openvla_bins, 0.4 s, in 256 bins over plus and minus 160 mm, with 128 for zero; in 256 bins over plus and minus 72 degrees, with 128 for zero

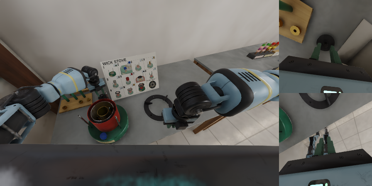R 143 145 420, -1 63 78, 100 -4 4, 12. L -305 6 732, 0 64 77, 82 -44 36, 30. Base. Camera 618, 0 -64 -77

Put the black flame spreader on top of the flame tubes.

128 128 128 128 128 128 28 129 138 140 128 128 128 70 128 128 128
